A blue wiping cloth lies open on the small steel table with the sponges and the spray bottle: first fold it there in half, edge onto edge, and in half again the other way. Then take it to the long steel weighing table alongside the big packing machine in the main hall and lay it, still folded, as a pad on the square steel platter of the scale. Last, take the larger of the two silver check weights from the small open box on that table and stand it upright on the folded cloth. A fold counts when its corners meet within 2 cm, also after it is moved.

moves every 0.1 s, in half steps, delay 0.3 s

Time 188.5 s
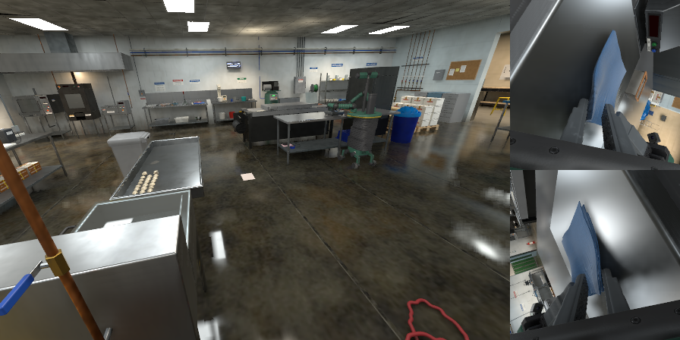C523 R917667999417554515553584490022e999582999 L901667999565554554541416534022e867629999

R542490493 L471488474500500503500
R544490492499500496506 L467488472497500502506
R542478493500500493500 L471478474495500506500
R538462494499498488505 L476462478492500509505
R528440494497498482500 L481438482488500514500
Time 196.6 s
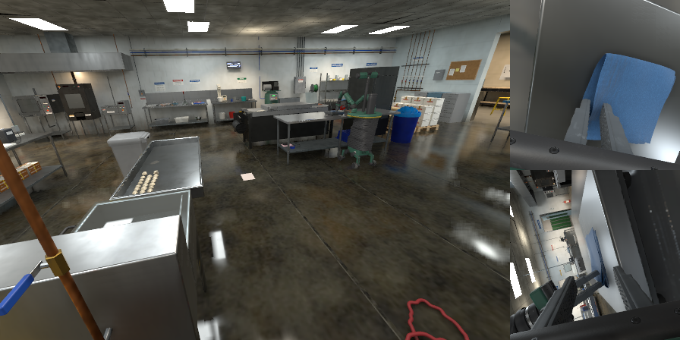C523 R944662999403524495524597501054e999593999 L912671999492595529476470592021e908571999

L498502504496500498500
L500502503497500500500
hold
L500502500
hold
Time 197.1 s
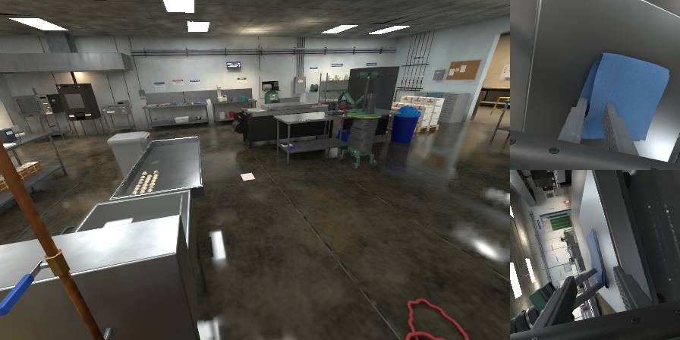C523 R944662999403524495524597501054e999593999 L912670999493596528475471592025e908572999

L500500500
L500496500
L500488497
L508478494497500500500
L516470491494500499500
L524470492493500498500
L532476493490500497500
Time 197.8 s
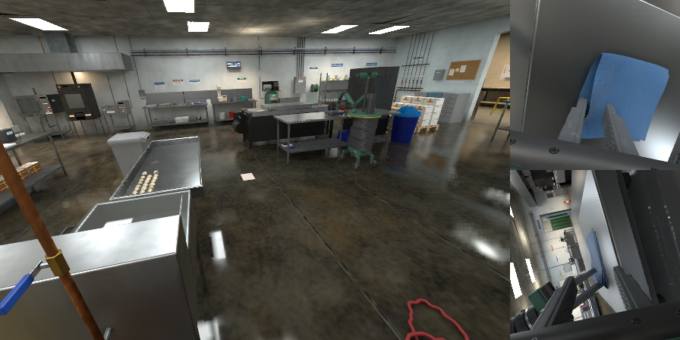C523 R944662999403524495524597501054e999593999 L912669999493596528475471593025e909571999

L536486498490500497500
L536492501493500498500e500510520
L523496500
hold
hold
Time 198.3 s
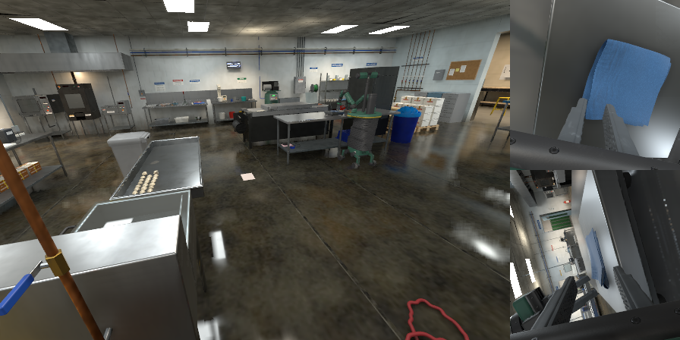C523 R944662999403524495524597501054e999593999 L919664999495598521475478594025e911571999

hold
L500502497506500501497
L502506496512500503492
L500506493516500505500
L501508492516500505500
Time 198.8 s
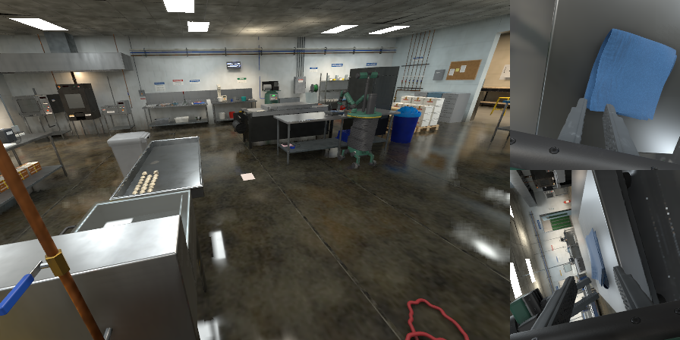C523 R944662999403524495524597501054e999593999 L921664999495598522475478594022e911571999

L501510492512500503500
L501512494508500501500
L500514497503500500500
L499514498497500500497
L500512500489500498500
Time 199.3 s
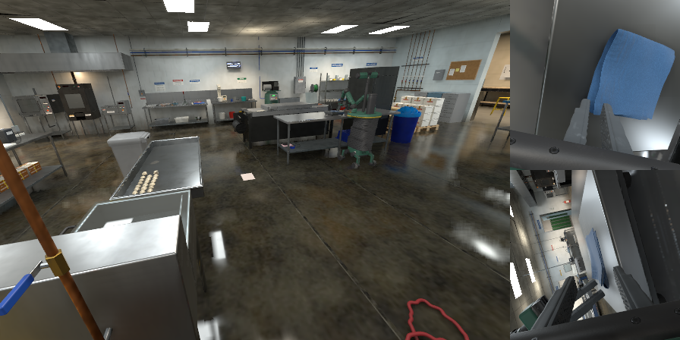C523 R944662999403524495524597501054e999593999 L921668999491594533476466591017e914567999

L502510499482500496500
L502506499478500494500
L499504498478500494500
L499502498481500494500
L500500497484500495500
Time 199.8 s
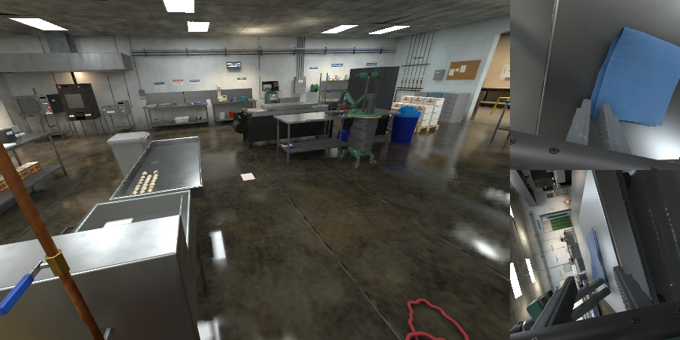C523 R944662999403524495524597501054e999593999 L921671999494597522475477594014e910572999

L502500499490500497500
hold
hold
L500500497
L500500497500500500497
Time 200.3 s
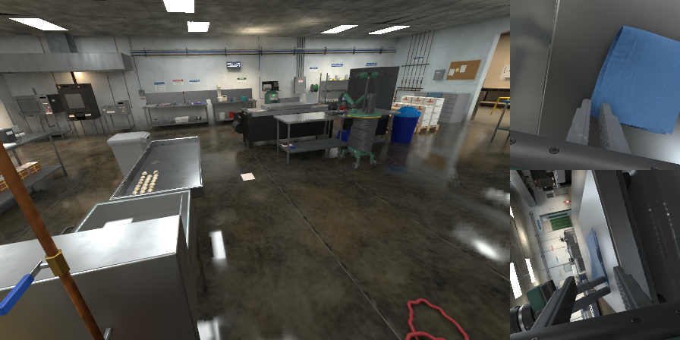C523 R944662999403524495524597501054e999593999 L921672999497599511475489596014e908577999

L502500496503500500500
L501500494507500502497
L502500493508500501500
L502500493508500501497
L502500493507500502500
L501500494508500504507
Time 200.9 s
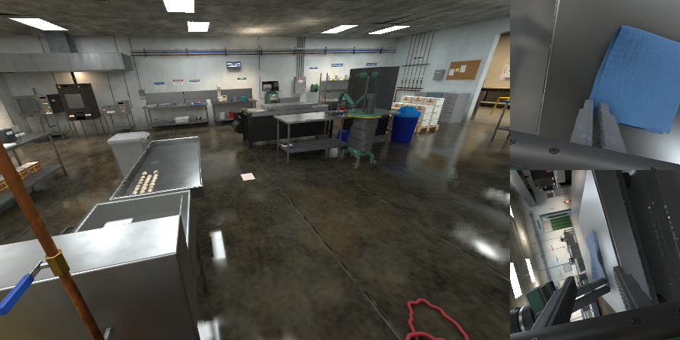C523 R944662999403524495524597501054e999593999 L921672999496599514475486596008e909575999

hold
hold
hold
hold
hold
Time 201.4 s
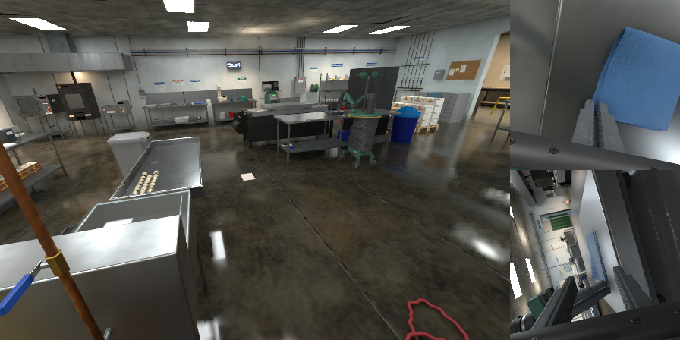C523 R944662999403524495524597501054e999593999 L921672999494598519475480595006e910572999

L500492497499500498500
L502484499499500498506
L500476503496500498500
L499472506492500499518
L498470514488500497500
L494472522486502498523
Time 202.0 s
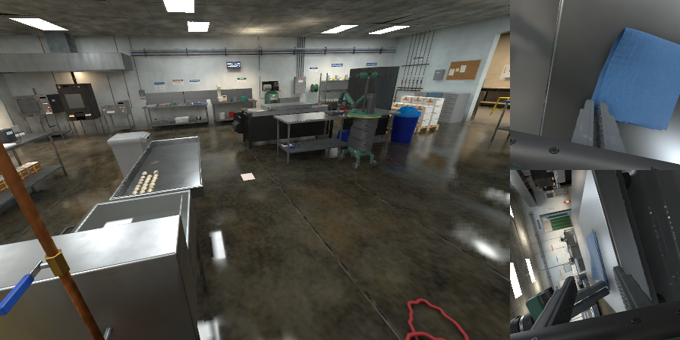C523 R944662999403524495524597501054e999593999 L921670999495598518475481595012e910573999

L493482528488506497500
L496492531490510497524
L496498535494512499500
L496498535494512499523
L496498535494512499500
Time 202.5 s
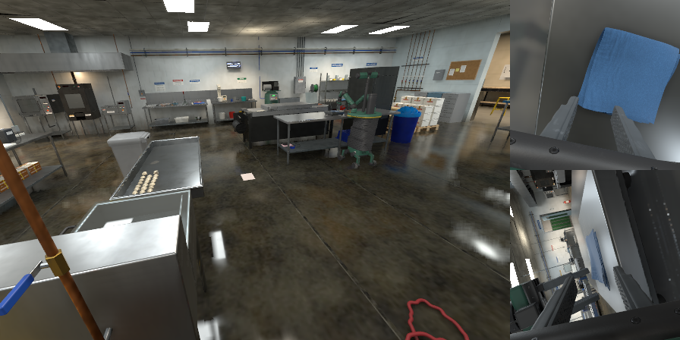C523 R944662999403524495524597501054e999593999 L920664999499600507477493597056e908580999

L496498535494512499516
L496500531496512501500
L497500522498510501500
L498498511498504501500
hold
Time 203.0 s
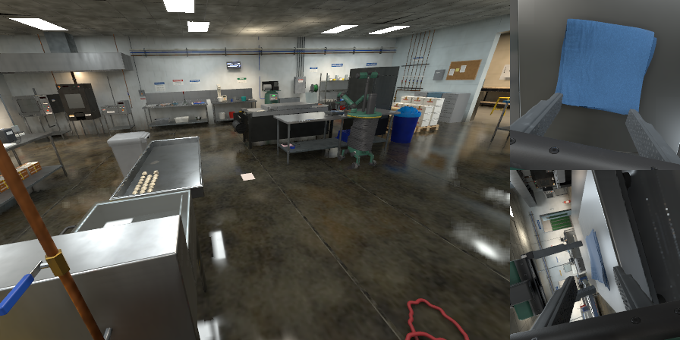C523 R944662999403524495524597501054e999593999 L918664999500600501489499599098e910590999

hold
hold
hold
L500508497
L502520496499500498500
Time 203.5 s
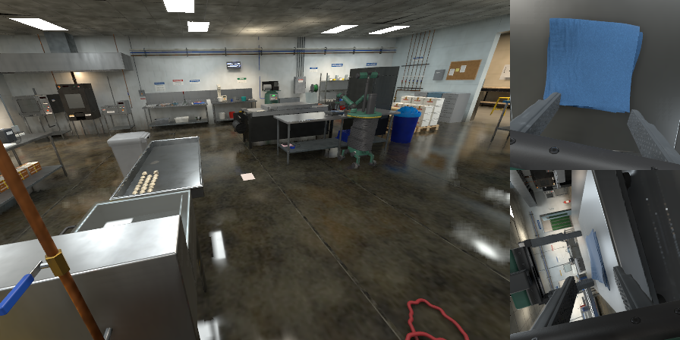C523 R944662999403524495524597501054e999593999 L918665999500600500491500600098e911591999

L502526496497500500500
L500526497e494520512
L500520497
L500514497500500500500
L502506496500500500497
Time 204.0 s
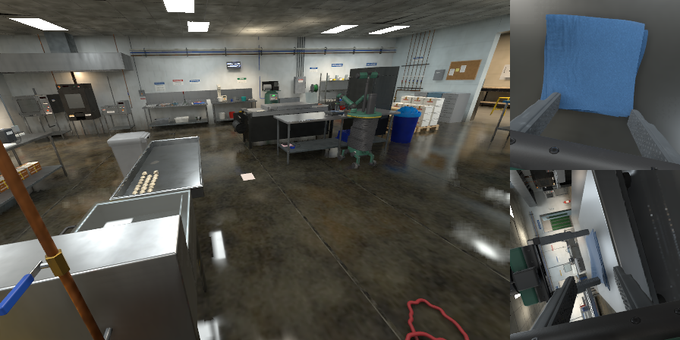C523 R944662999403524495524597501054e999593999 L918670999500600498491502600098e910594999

L502504496500500500495
L500504497
L501504494500500500497
hold
L501504494500500500497
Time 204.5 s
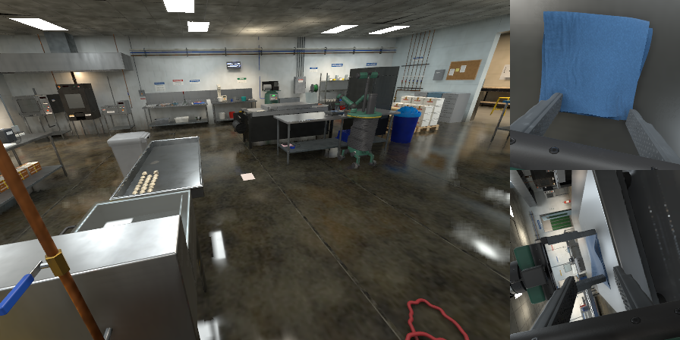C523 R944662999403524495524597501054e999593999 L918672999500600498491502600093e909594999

L500504493
L501504494
hold
hold
L500504497499500498504
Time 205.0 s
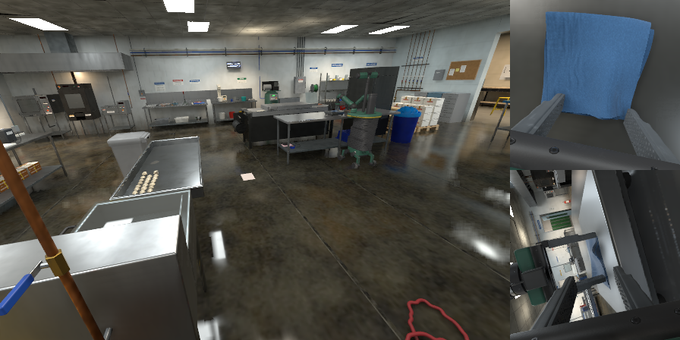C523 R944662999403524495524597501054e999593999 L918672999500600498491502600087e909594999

L500504500500500497508
L500504503502500499500
L500504503500500500503
L501504504
L500502503
L500498503
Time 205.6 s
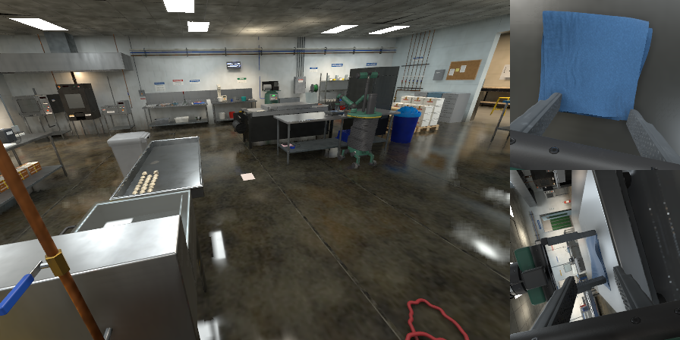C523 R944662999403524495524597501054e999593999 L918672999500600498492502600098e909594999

L498490501500500500493
L500482503
L501478504502500499490
L502482509503500500481
L499490516503500500463
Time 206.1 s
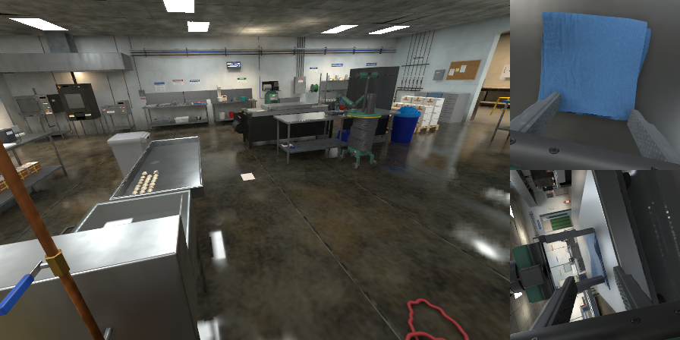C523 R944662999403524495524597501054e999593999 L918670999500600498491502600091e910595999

L498496521
L498498524501500502476
L500498520
L501496514503500500500
L499496506
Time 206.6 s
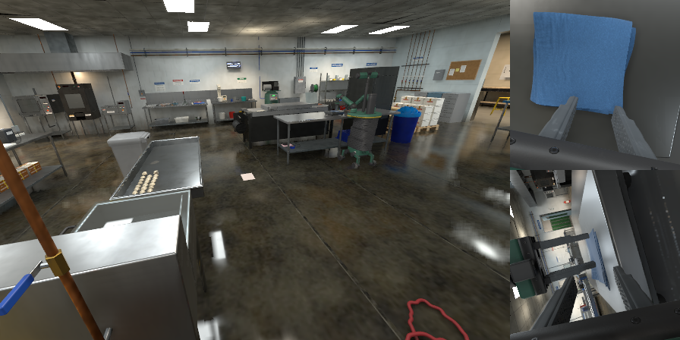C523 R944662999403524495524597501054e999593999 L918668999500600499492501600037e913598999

hold
hold
L500506500496500501500
L500514500492500499500
L503518500
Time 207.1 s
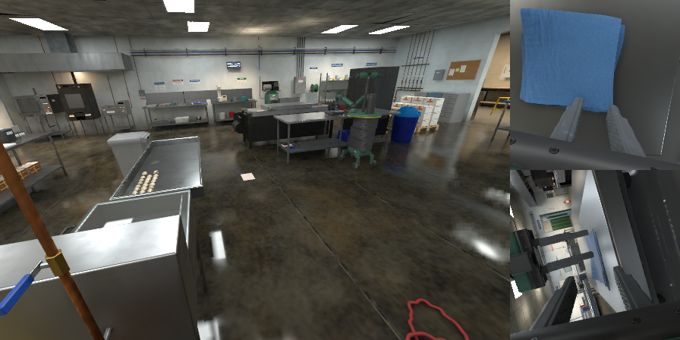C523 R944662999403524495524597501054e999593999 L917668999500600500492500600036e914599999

L502516499497500500500
L499508496
L500504493500500500495
hold
L500504493498500501492
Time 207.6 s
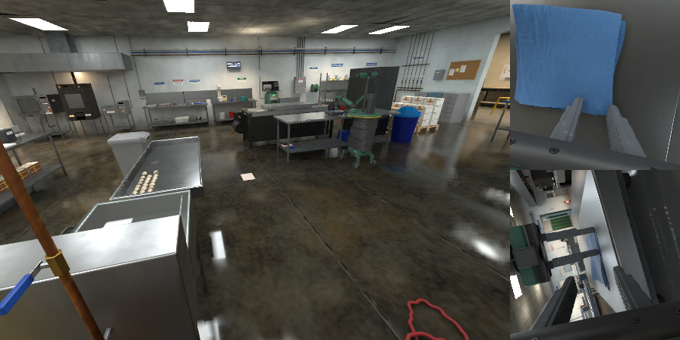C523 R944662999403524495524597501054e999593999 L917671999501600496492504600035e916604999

L500504493
L500504493497500500497
L500504493
L501504494
L501504494
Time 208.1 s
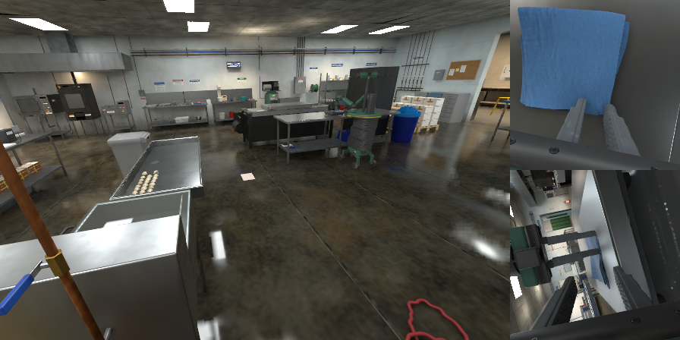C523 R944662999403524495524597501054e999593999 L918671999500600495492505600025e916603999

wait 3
L500502497
L500498497
L500496497
L500492497
L500484497502500499500
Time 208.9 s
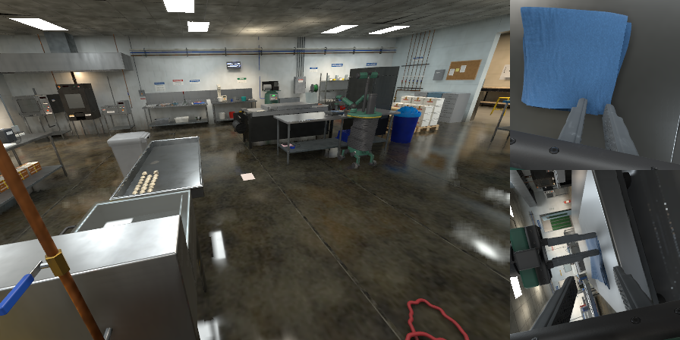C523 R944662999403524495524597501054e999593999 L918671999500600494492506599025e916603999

L499478496504500499515
L500482493506500501500
L500486490504500502529
L502492489503500500500
L500494490502500499521
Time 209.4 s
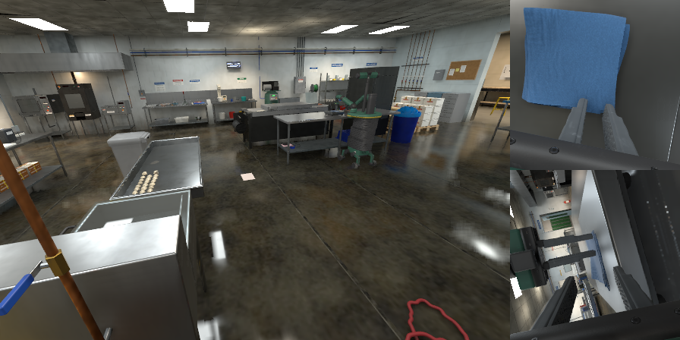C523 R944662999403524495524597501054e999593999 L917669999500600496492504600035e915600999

L500496487502500499500
L500496487503500500522
L500494487
L500494487503500500518
L500494490
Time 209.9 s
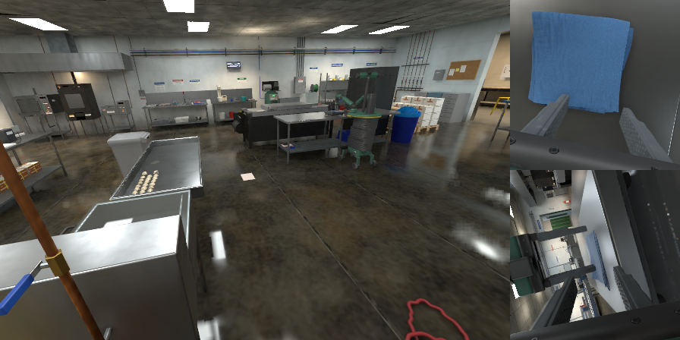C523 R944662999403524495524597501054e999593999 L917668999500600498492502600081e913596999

L500496490
hold
hold
hold
L500504497494500499500
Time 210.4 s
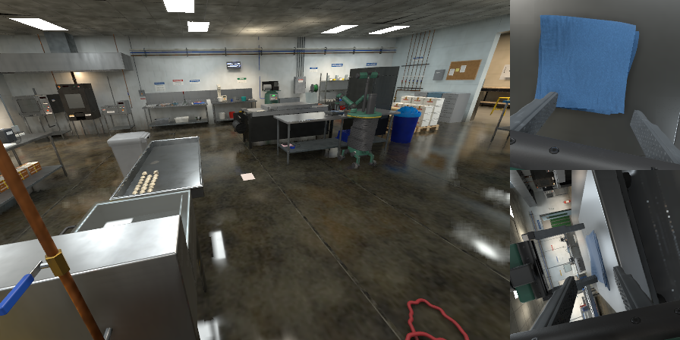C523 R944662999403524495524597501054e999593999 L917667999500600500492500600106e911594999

L499512496489500498500
L501516494487500500500
L502512493490500500500
L504504492494500499500
L503498490
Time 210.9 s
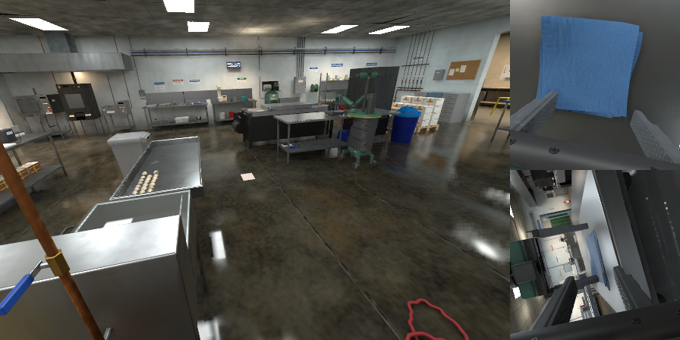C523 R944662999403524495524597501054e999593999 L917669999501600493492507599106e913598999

L503496488
L503496488
L504498489
L504496489
L504496489e493502498
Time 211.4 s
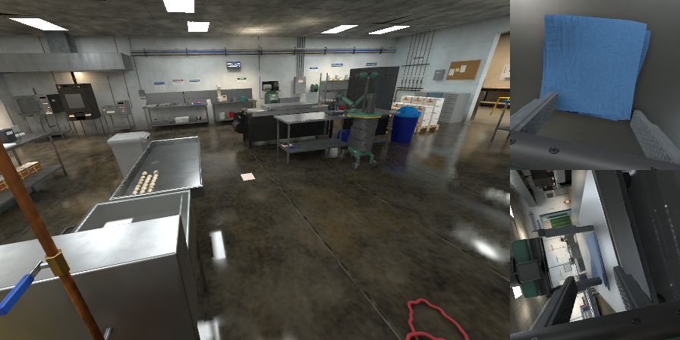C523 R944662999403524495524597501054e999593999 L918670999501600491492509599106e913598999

L504496489e493502500
hold
hold
hold
hold
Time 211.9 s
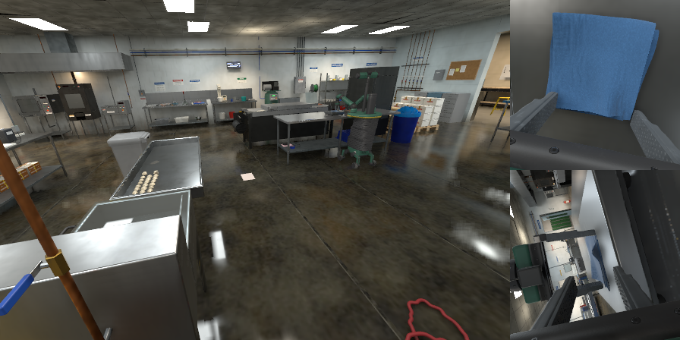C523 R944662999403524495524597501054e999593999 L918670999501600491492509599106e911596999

R474496509500498497496
R447494520501498492489
R429494526502496489500
R425492526500496487497
R428494521500498490500
R438496514501500494500
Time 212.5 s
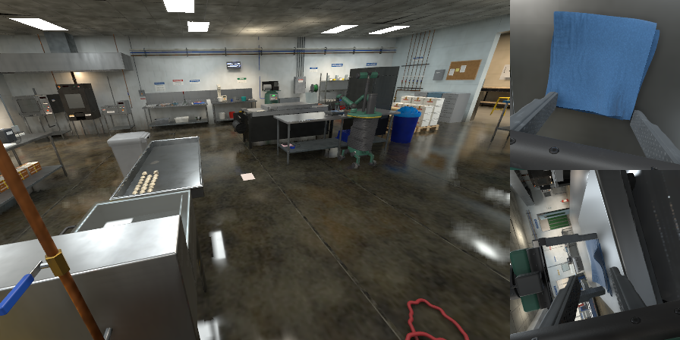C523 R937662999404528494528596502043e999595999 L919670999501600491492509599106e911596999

R449498506
R457498500502502499500
R462500496
R465502494
R477504492
